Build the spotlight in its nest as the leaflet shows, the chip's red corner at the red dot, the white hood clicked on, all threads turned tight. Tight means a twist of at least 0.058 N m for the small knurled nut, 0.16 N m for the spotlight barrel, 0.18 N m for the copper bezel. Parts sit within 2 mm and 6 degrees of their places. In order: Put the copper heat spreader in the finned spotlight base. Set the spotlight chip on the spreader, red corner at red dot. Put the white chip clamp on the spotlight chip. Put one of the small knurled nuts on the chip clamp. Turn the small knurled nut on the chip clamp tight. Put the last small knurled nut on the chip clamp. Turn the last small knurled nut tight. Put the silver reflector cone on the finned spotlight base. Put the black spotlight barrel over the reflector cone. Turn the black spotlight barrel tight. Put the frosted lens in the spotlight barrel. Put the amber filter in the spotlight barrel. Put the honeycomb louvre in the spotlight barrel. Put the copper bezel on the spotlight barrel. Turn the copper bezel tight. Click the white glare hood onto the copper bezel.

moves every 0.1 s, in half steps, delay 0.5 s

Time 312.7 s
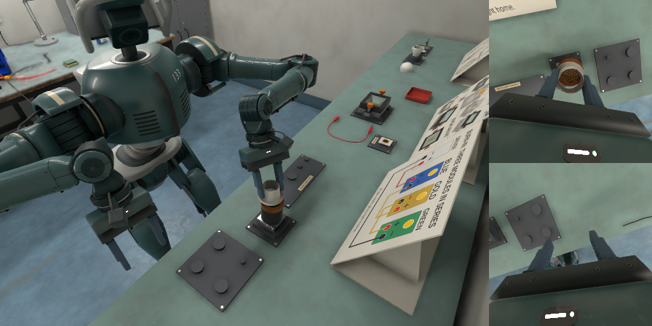C541 R446630329523594475427499431069e364583314 L514635373517592465410500456044e541593458

hold
L500500500
L500502500
L500504500
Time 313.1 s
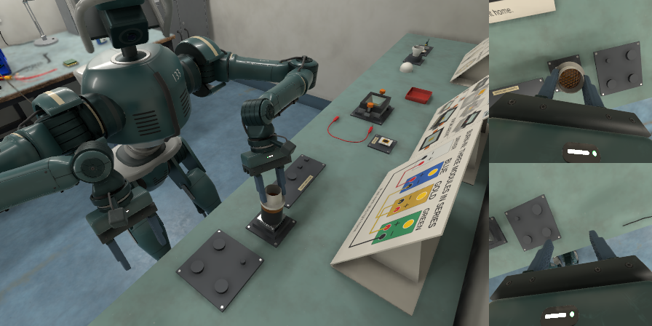C541 R446630329523594475427500431069e364583314 L514637371517592464410500456044e541594457

L498504500
L500504500
L500504500
hold
L500502500
L500504500
L500504500
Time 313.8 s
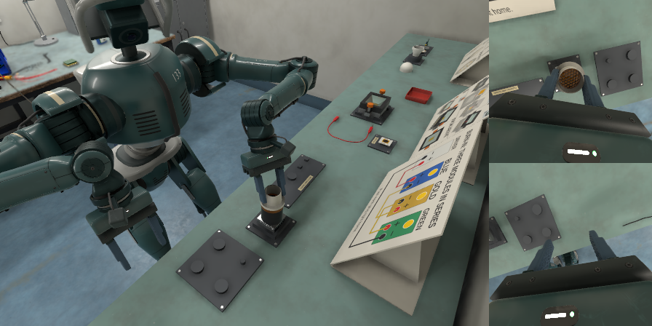C541 R446630329523594475427500431069e364583314 L514637371517592464410500456044e541594457

L500504500
hold
L500500500
hold
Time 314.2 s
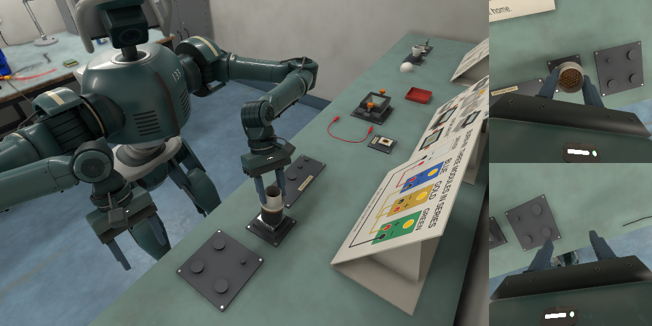C541 R446630329523594475427500431069e364583314 L514638371517592464410500456044e541595457

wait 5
L500504500
L500506500
L500508500
L500512500
L500514500
L500516500
L500520500
L500522500
L500524500
L500524500
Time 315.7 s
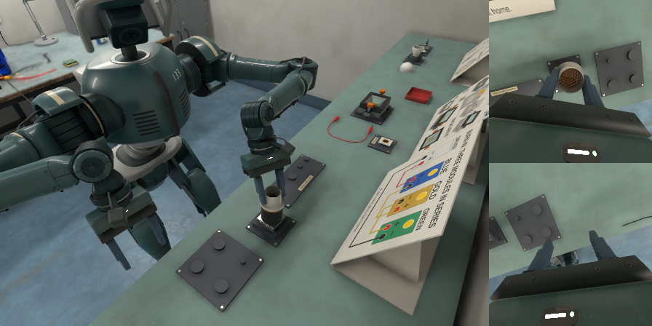C541 R446630329523594475427500431069e364583314 L514638371518591464410500456044e541595458

L500526502
hold
L500524502
hold
hold
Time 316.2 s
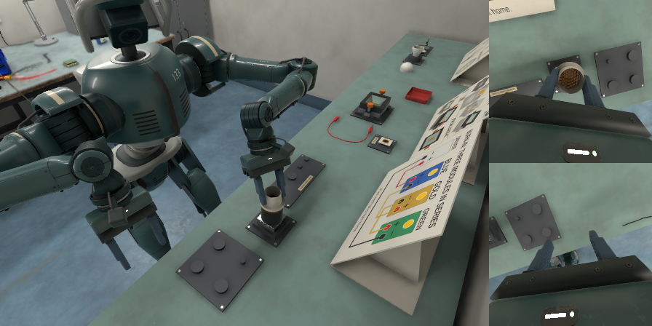C541 R446630329523594475427500431069e364583314 L514639371518591463410500456045e541595458

L500510500
L500500500
L500498500
hold
hold
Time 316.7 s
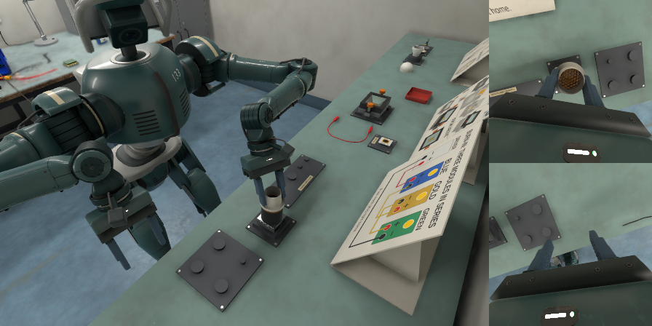C541 R446630329523594475427500431069e364583314 L514639371518591463410500456045e541596458

hold
hold
L500498500498502500515
hold
L498500502500500500500
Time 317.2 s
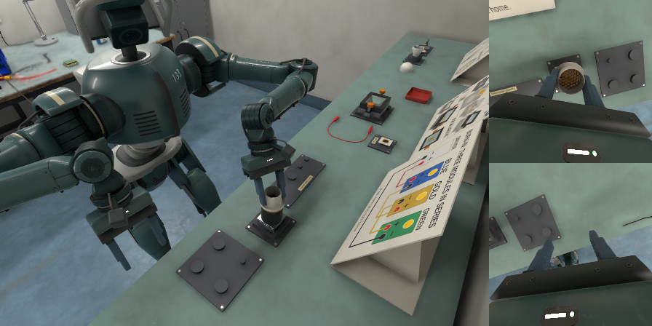C541 R446630329523594475427499431069e364583314 L514639371517592464410500456045e541596457

hold
L500500500
hold
hold
hold
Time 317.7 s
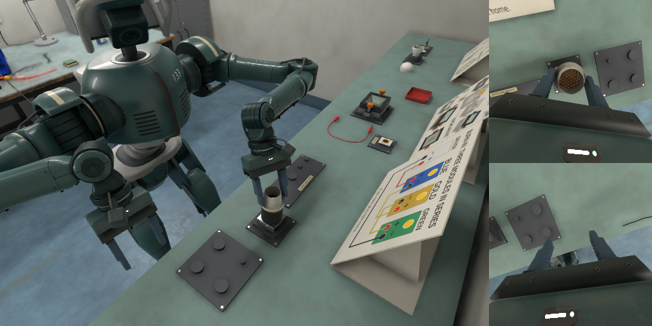C541 R446630329523594475427499431069e364583314 L514639371517591463410499456060e541596458

L500484500
L500466500
L501458504
L503458510
L510464535500496500500
L517472560502490500500
L524480584502484500500
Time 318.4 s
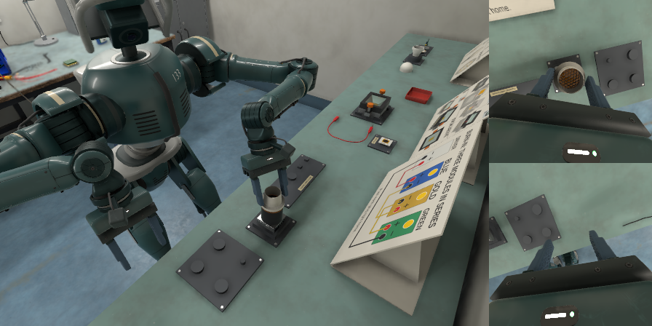C541 R446630329523594475427499431069e364583314 L514638371517592464410500456060e541595458

L527486594502480502500
L528492598504476502500
L528498598504472500500e495492590
L528500598504472500500
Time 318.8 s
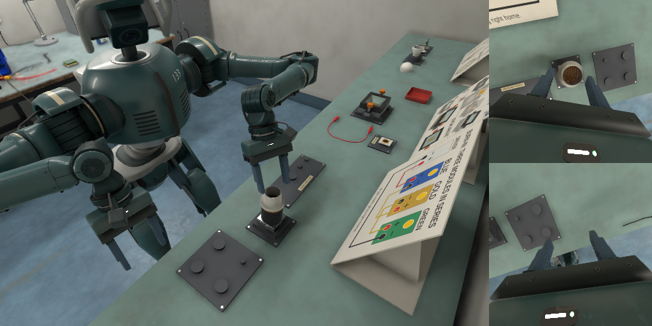C541 R446630328523594475427500431069e364583314 L515629375518592464411500455060e541591461

L528502600504472502500
L528504600504472502500
L526508598504472502500
L522512585504474502500
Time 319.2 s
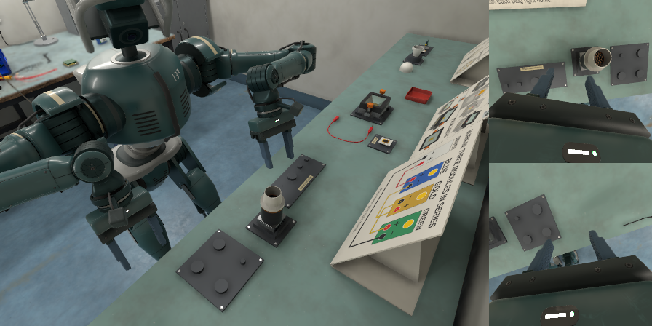C541 R446630329523594475427500431069e364583314 L521625395522592468418499443060e542590479

L517512571502478502500
L514512548502484500500
L508514529502488500500
L503510512
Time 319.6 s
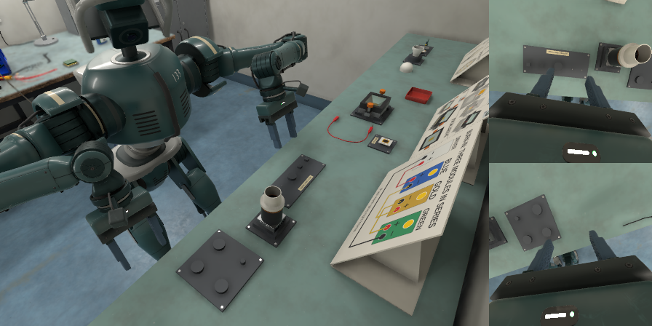C541 R446630329523594475427500431069e364583314 L527625417527593475432500427060e538589500

hold
hold
hold
L502500500500498500500
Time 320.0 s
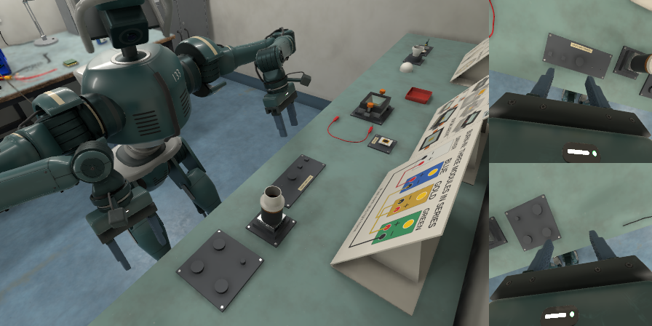C541 R446630329523594475427500431069e364583314 L531628432529594480445500416060e531591516

hold
L500500500
hold
hold
hold
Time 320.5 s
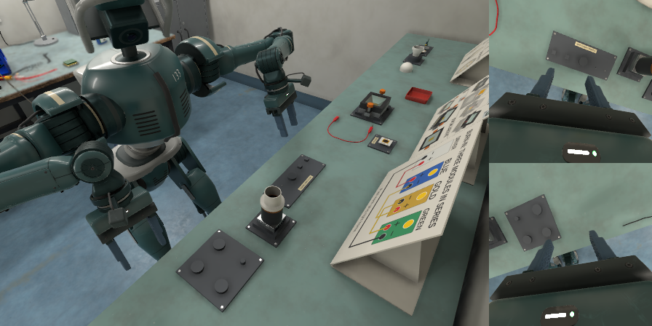C541 R446630329523594475427500431069e364583314 L532629434529594482448500415060e530591517

hold
hold
hold
hold
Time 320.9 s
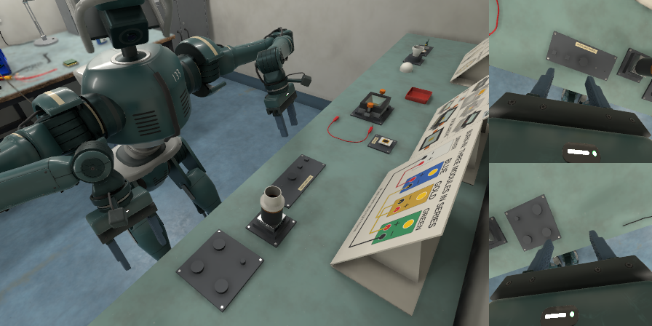C541 R446630329523594475427499431069e364583314 L532629434530594482448500414060e530591517

hold
hold
hold
hold
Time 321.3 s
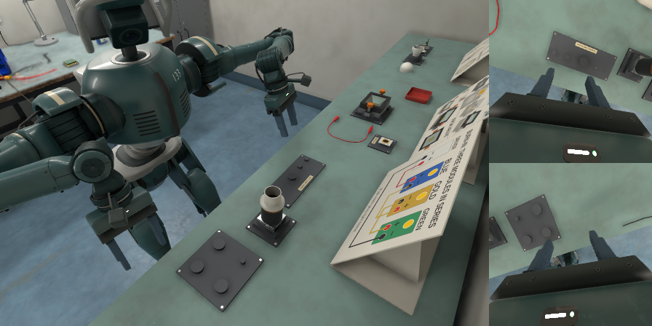C541 R446630329523594475427499431069e364583314 L532629434530594482448500414060e530591517

done
